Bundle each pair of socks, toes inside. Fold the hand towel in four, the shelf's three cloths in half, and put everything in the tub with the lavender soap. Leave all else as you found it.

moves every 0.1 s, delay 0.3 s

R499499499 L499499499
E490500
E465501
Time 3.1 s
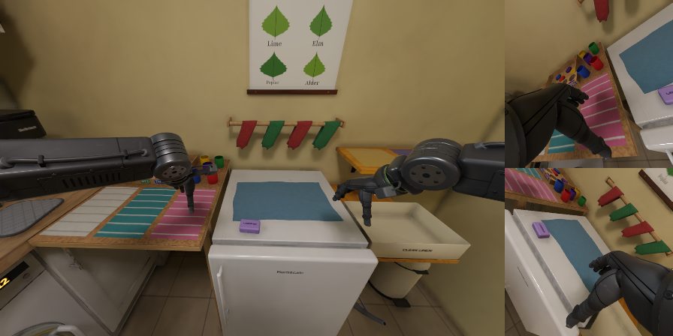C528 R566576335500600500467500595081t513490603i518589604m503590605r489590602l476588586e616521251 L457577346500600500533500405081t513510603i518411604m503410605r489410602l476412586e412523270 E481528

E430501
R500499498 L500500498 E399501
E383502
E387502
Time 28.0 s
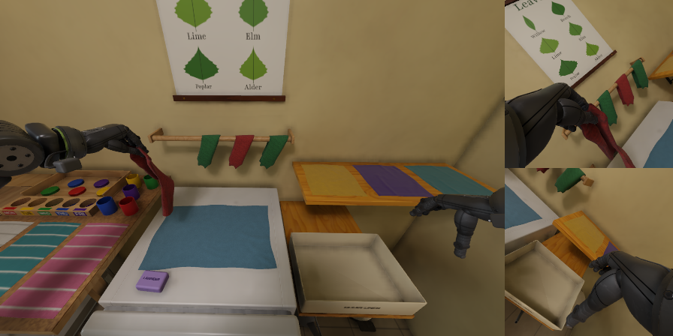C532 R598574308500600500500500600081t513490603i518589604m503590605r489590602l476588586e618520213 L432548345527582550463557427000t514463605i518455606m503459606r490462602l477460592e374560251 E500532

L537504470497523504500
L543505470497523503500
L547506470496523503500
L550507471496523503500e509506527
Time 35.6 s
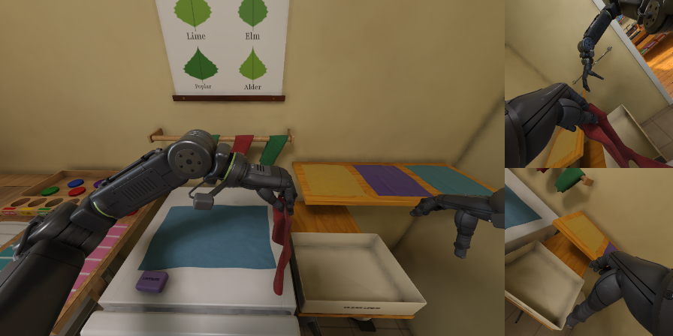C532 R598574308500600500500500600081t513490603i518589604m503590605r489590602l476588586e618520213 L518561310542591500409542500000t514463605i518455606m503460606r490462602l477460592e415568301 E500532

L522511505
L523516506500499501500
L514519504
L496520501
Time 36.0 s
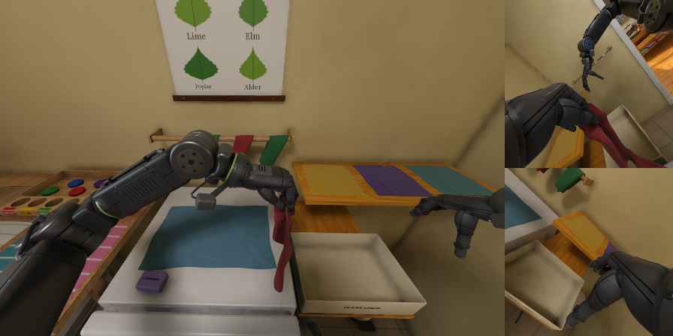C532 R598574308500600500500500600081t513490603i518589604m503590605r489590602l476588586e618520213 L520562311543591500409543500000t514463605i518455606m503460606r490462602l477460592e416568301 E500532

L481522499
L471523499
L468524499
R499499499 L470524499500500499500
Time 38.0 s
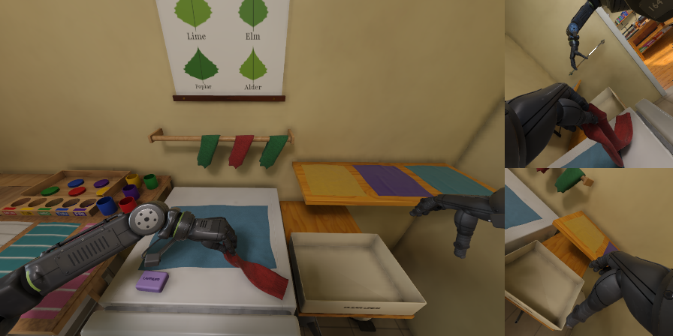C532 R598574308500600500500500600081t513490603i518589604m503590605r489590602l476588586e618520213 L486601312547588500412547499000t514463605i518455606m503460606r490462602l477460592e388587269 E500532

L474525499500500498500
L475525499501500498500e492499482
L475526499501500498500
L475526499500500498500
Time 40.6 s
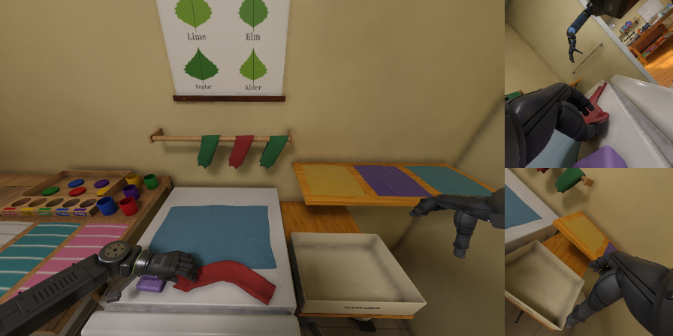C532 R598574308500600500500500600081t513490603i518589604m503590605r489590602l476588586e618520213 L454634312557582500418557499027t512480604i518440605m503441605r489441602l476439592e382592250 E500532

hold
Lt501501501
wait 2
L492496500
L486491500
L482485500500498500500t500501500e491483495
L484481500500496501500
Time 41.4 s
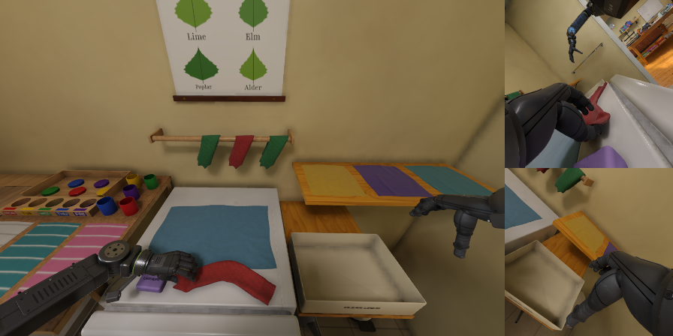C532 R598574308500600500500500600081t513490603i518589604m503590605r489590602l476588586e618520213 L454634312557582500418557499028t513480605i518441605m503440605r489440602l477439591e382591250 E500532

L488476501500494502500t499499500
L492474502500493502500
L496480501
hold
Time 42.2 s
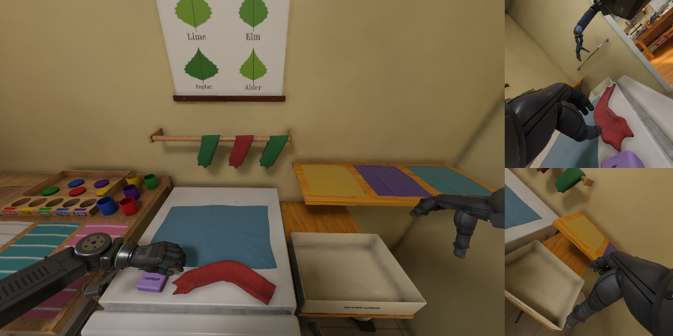C532 R598574308500600500500500600081t513490603i518589604m503590605r489590602l476588586e618520214 L447623313555584505417555493028t512481605i518441605m503440605r489440602l477439591e377581247 E500532

L503490508500493502500
L506480518499486503500
L509473526499480504500
L511472528498478504500
L511472528499477504500
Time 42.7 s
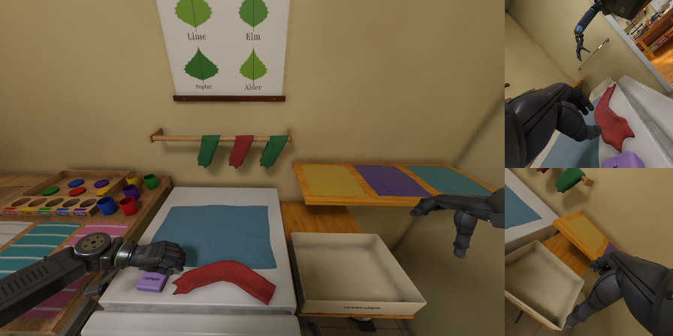C532 R598574308500600500500500600081t513490603i518589604m503590605r489590602l476588586e618520213 L448623314554584505417555491028t512481605i518441605m503440605r489440602l477439591e377581246 E500532

L512472528499477503500
L512474528499477503500
L513475528499478503500
L513476528499478503500
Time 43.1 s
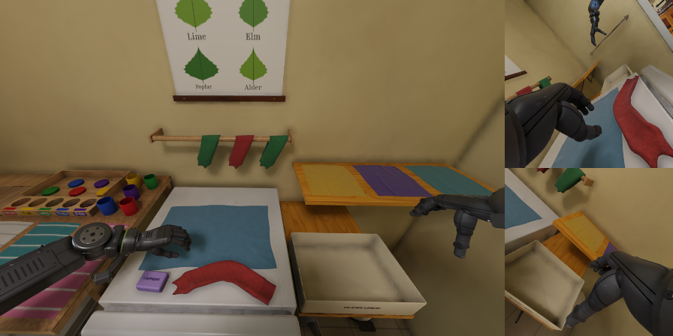C532 R598574308500600500500500600081t513490603i518589604m503590605r489590602l476588586e618520213 L451614323547587516418550471028t512481605i518441605m503440605r489440602l477439591e376577248 E500532

L514477528499478503500
L514478528499478503500
L514480529499477503500
L514481530499478498500
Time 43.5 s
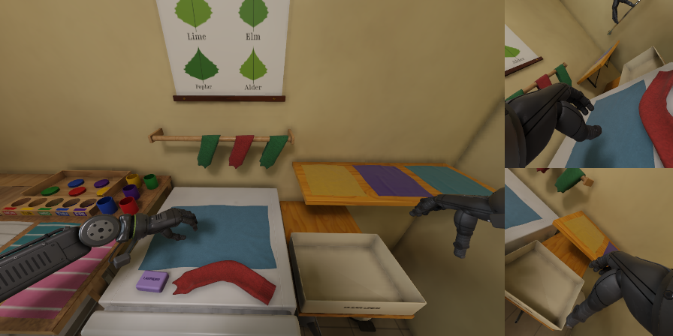C532 R598574308500600500500500600081t513490603i518589604m503590605r489590602l476588586e618520213 L454606333538589525427546450028t512481605i518441605m503440605r489440602l477439591e377575252 E500532

L514483531499479493500
L515484531500480489500
L516485532500481487500
L517486532500481487500
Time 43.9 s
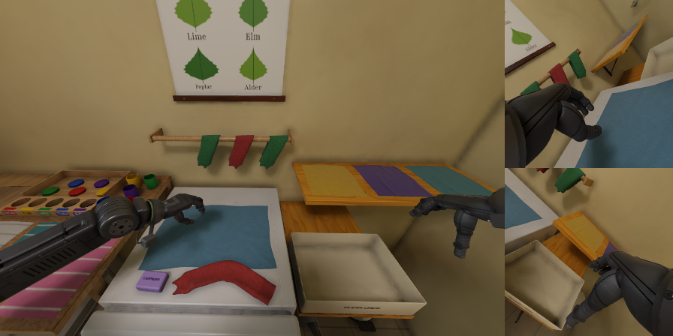C532 R598574308500600500500500600081t513490603i518589604m503590605r489590602l476588586e618520213 L459599343529590532441543432028t512481605i518441605m503440605r489440602l477439591e380577261 E500532

L518487533500482486500
L518488532500482486500
L518489532500482486500e534523527
L518489531500481486500e536522526
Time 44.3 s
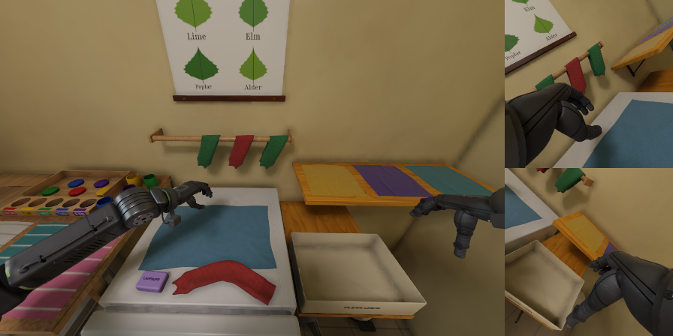C532 R598574308500600500500500600081t513490603i518589604m503590605r489590602l476588586e618520213 L464594354533586538463549421028t512481605i518441605m503440605r489440602l477439591e387584270 E500532

L517490530500481486500
L516492527500481486500
L514494525500482487500
L512497522499482487500
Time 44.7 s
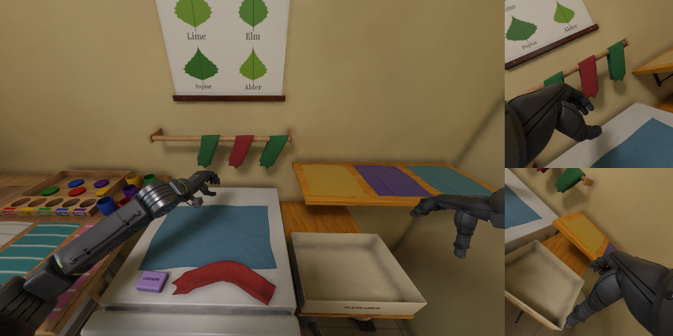C532 R598574308500600500500500600081t513490603i518589604m503590605r489590602l476588586e618520213 L471589367539580546492553416028t512481605i518441605m503440605r489440602l477439591e401594281 E500532

L509498520499482486500
L506500517500486483500
L504501515501491481500
L502503514501495479500
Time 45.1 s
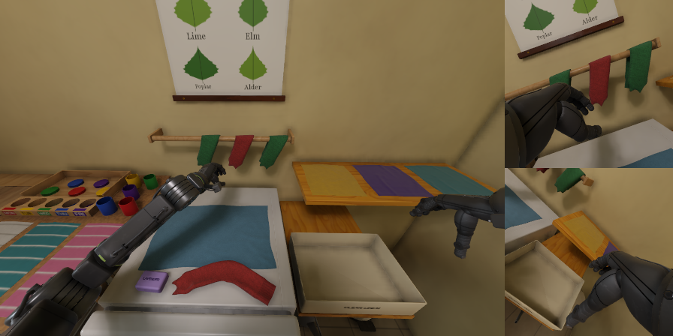C532 R598574308500600500500500600081t513490603i518589604m503590605r489590602l476588586e618520213 L476586375541574553514552416028t512481605i518441605m503440605r489440602l477439591e410598285 E500532

L501503513501497478500
L500504511501497478500
L501503510501498479500e513513495
L500503506501498485500e509509497
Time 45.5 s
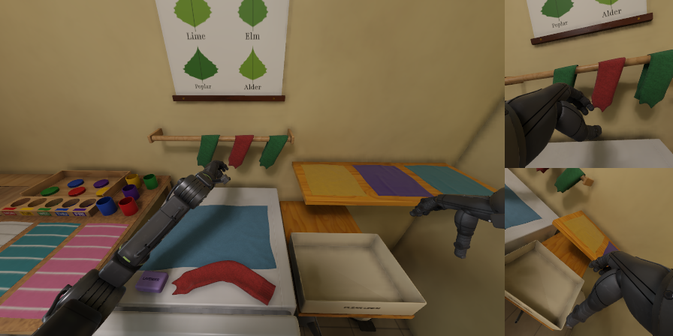C532 R598574308500600500500500600081t513490603i518589604m503590605r489590602l476588586e618520213 L478586381548565559535547419028t512481605i518441605m503440605r489440602l477439591e419604287 E500532

hold
hold
L499499499
L499499499
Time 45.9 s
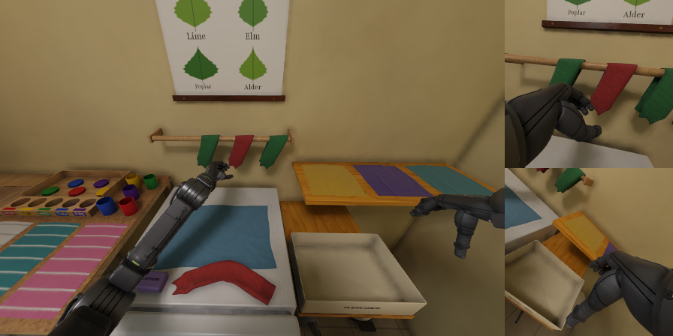C532 R598574308500600500500500600081t513490603i518589604m503590605r489590602l476588586e618520213 L479587385561551561548537420028t512481605i518441605m503440605r489440602l477439591e424608285 E500532

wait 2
L500501502501499492500
L500502505501499485500
L501504508501498479500
L500504509501498478500
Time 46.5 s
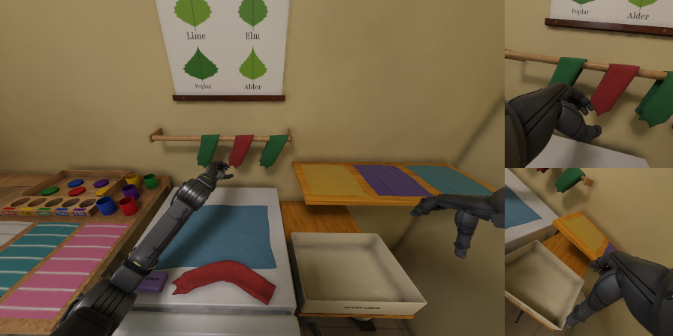C532 R598574308500600500500500600081t513490603i518589604m503590605r489590602l476588586e618520213 L479587385562550561549537421028t512481605i518441605m503440605r489440602l477439591e424608285 E500532

L500505508502497478500
L500505507502497478500
L501506507502497477500e519510494
L501506507501498477500e516507496
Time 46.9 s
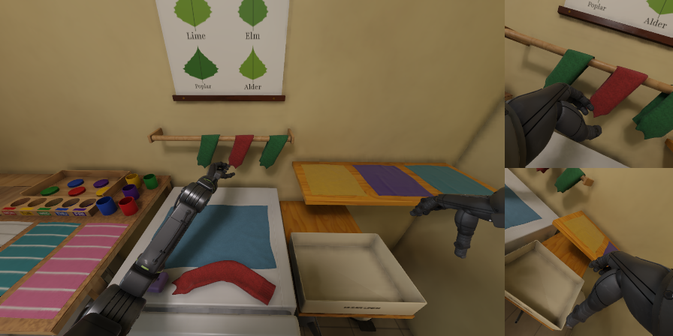C532 R598574308500600500500500600081t513490603i518589604m503590605r489590602l476588586e618520213 L480588388570534563557525422028t512481605i518441605m503440605r489440602l477439591e429612283 E500532

L500505507501498477500e517506497
L500505507501498478500e523508496
L500505507501497478500e527508495
L501506506501498478500
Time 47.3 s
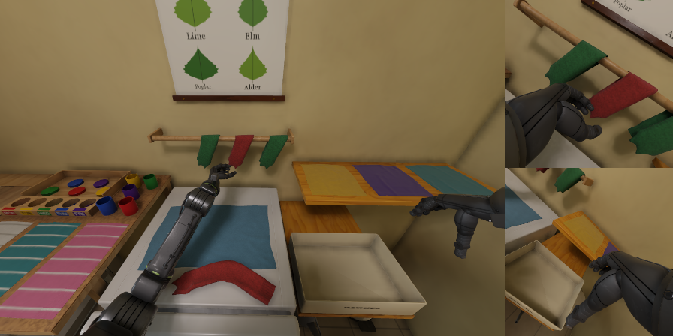C532 R598574308500600500500500600081t513490603i518589604m503590605r489590602l476588586e618520213 L480589391575514565564511424028t512481605i518441605m503440605r489440602l477439591e435616281 E500532

L501506506501498477500
L500507506501499477500
L500508506500499477500
L500508505500500477500
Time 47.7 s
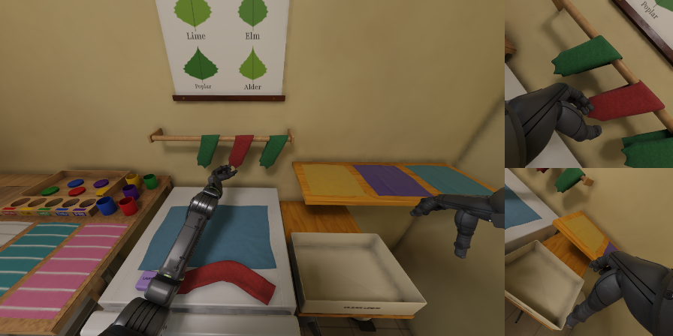C532 R598574308500600500500500600081t513490603i518589604m503590605r489590602l476588586e618520213 L481590394574494567566495425028t512481605i518441605m503440605r489440602l477439591e443618280 E500532

L501508505500500477500e518499500
L501508505500500478500e516498500
L501508505500500478500e516497501
L501509505500500478500e520497501
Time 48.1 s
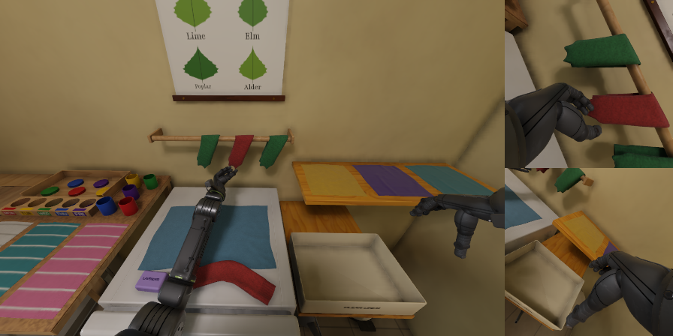C532 R598574308500600500500500600081t513490603i518589604m503590605r489590602l476588586e618520213 L481592396570474567563477426028t512481605i518441605m503440605r489440602l477439591e451619279 E500532

L501509505500499477500e521496501
L501509505500499477500e521495502
L501508505500500477500
L501508506500500478500
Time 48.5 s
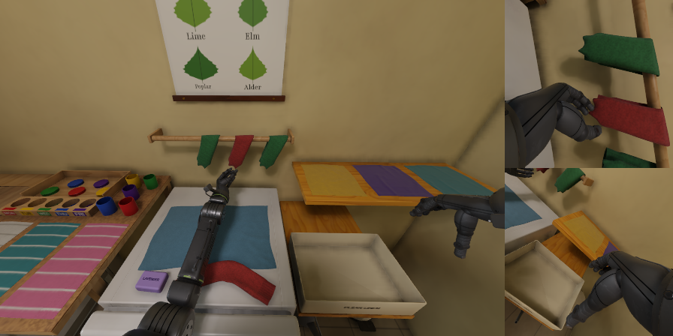C532 R598574308500600500500500600081t513490603i518589604m503590605r489590602l476588586e618520213 L482595398561457567555462425028t512481605i518441605m503440605r489440602l477439591e457619279 E500532

L501507507500500478500
L501506508500500478500
L501505509500500477500e510487511
L501505510500500477500e506486513
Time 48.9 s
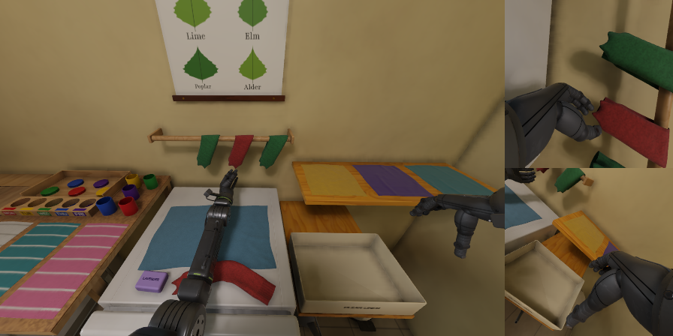C532 R598574308500600500500500600081t513490603i518589604m503590605r489590602l476588586e618520213 L482598400548443567543449425028t512481605i518441605m503440605r489440602l477439591e463617280 E500532

L500504511500500477500e503484515
L500504510500500479500e502484515
L500503507499500485500e501488511
hold
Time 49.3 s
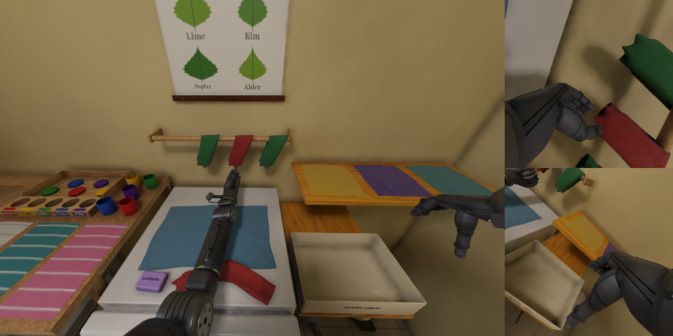C532 R598574308500600500500500600081t513490603i518589604m503590605r489590602l476588586e618520213 L482599404531432566528440425028t512481605i518441605m503440605r489440602l477439591e466613283 E500532

hold
hold
hold
hold
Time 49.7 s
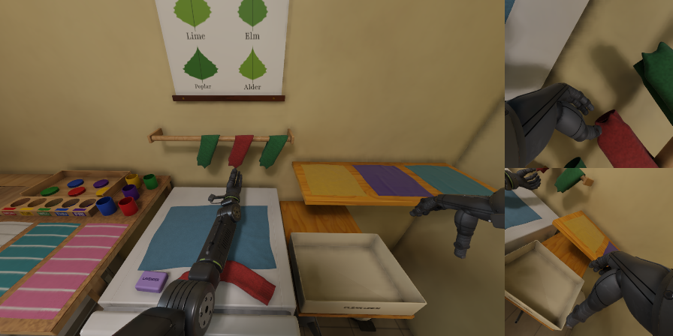C532 R598574308500600500500500600081t513490603i518589604m503590605r489590602l476588586e618520213 L482600406520428567518436426028t512481605i518441605m503440605r489440602l477439591e467609287 E500532

hold
L498499499
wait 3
L499498499e493499503
Le489499504
Le485500505
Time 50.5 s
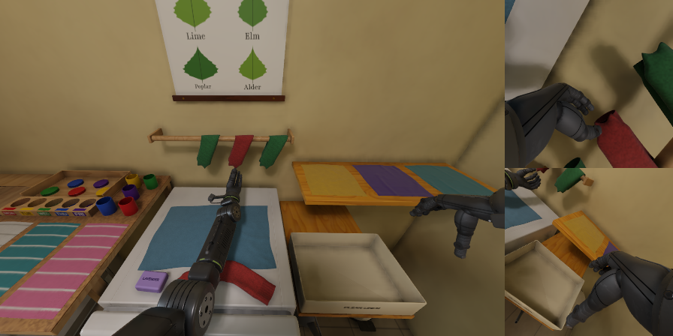C532 R598574308500600500500500600081t513490603i518589604m503590605r489590602l476588586e618520213 L481600407520428567518435426028t512481605i518441605m503440605r489440602l477439591e467609287 E500532

Le484499505
Le482499506
Le481497507
Le479496508
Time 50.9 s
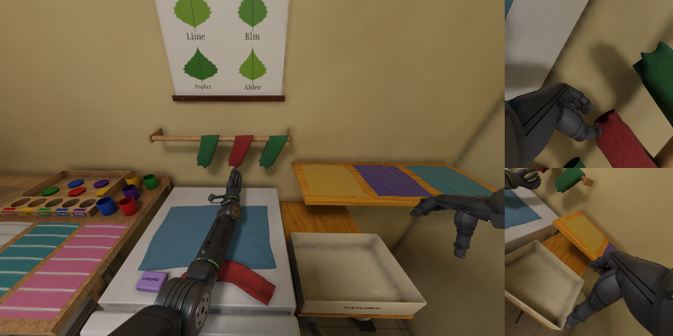C532 R598574308500600500500500600081t513490603i518589604m503590605r489590602l476588586e618520213 L482600407520428567518436426028t512481605i518441605m503440605r489440602l477439591e464609288 E500532

Le478493510
Le477491511
Le478488512
Le479486514
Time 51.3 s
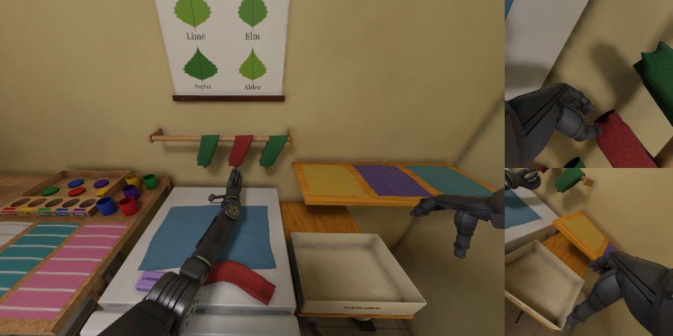C532 R598574308500600500500500600081t513490603i518589604m503590605r489590602l476588586e618520213 L482600407520428567518436426028t512481605i518441605m503440605r489440602l477439591e458609289 E500532

Le480483515
L498499499500500500500e482480515
L498497499e485481513
L498492498e488487508
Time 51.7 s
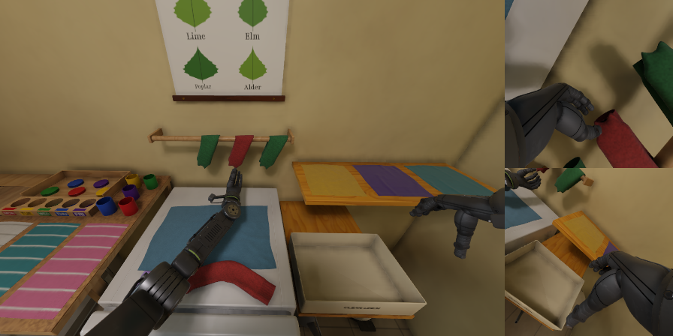C532 R598574308500600500500500600081t513490603i518589604m503590605r489590602l476588586e618520213 L482600407520428567518436425028t512481605i518441605m503440605r489440602l477439591e450606293 E500532

L498488496500499499500e489494503
L499485494e490499500
L499484492e490502498
L500485490
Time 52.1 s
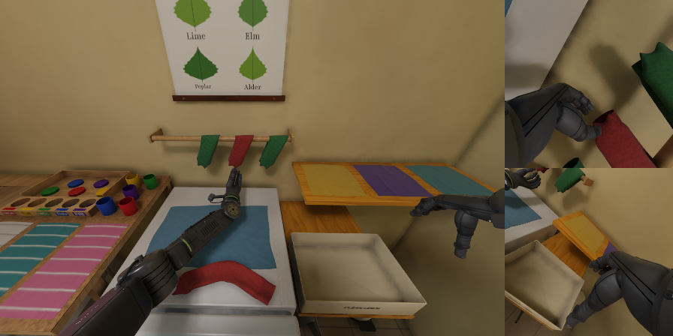C532 R598574308500600500500500600081t513490603i518589604m503590605r489590602l476588586e618520213 L482599406520428567518436425028t512481605i518441605m503440605r489440602l477439591e444600297 E500532

L499486489
L500486490
L500485492
L502484494
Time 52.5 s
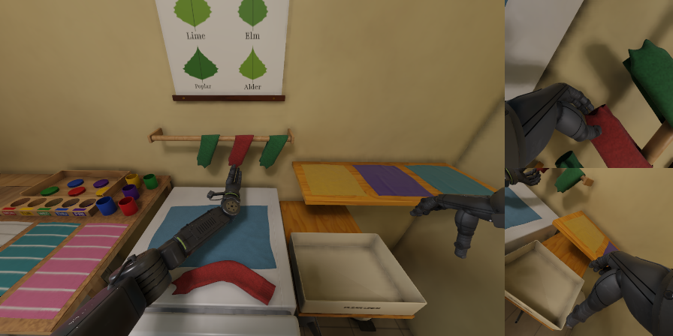C532 R598574308500600500500500600081t513490603i518589604m503590605r489590602l476588586e618520213 L481594405518428567518435426028t512481605i518441605m503440605r489440602l477439591e441600296 E500532

L502486496
hold
hold
L499498499
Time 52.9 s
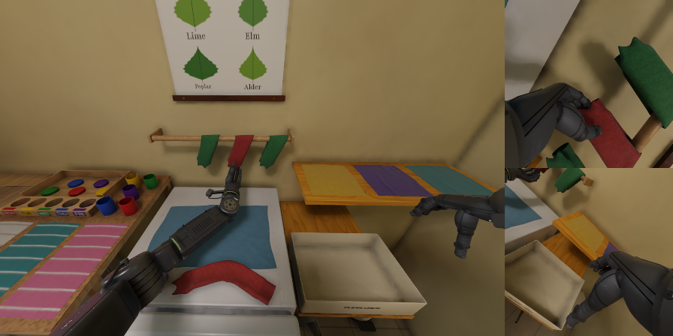C532 R598574308500600500500500600081t513490603i518589604m503590605r489590602l476588586e618520213 L482590402519428567518435426028t512481605i518441605m503440605r489440602l477439591e438601295 E500532

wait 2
Lt500494500i500505500m500504501r500505500l500505500
hold
Lt500494500i500505500m500505500r500506500l500505500
Lt500495500i500505500m500506500r500506500l500505500
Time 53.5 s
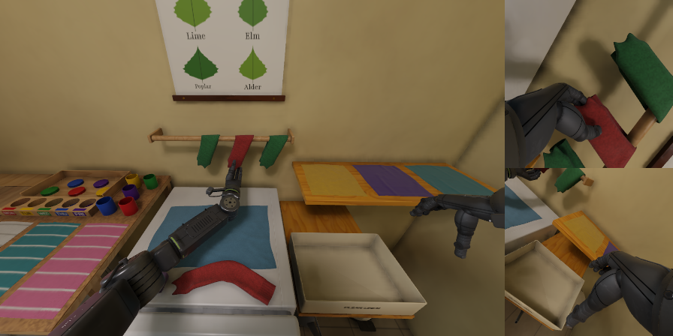C532 R598574308500600500500500600081t513490603i518589604m503590605r489590602l476588586e618520213 L482588402518428567518436426028t512481605i518441605m503440605r489440602l477439591e438601295 E500532

Lt500495500i500505500m500506500r500506500l500505500
Lt500495500i500505500m500505500r500506500l500505500
Lt500494500i500506500m500506500r500506500l500505500
Lt500494500i500506500m500506500r500506500l500504500
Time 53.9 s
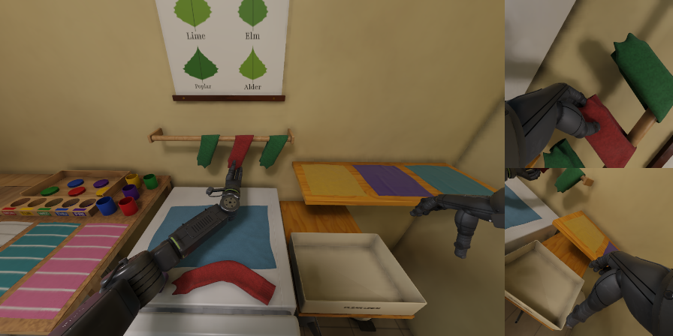C532 R598574308500600500500500600081t513490603i518589604m503590605r489590602l476588586e618520213 L482588402519428567518436426016t512474605i518446605m503445605r489447602l477444591e438601295 E500532

Lt500494500i500506500m500506500r500506500l500505500
Lt500494500i500506500m500506500r500506500l500505500
Lt500493499i500507498m500506499r500506500l500505500
Li500507498m500507499l500505500
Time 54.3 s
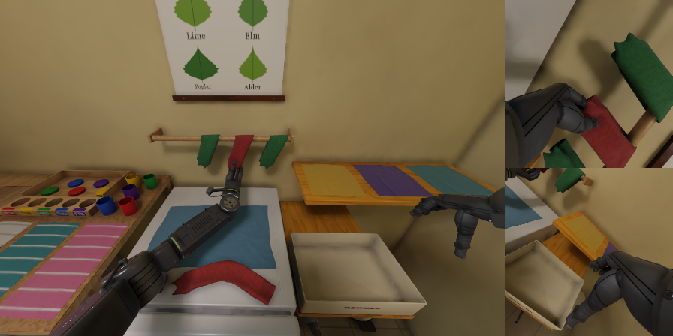C532 R598574308500600500500500600081t513490603i518589604m503590605r489590602l476588586e618520213 L482588402519428567518436426003t512468605i518453606m503452606r489454603l477451592e438601295 E500532

Lt502481493i499510496m501506497l500505500
Lt504465484i498517492m502509495
Lt507453471i496525487m502513492
hold
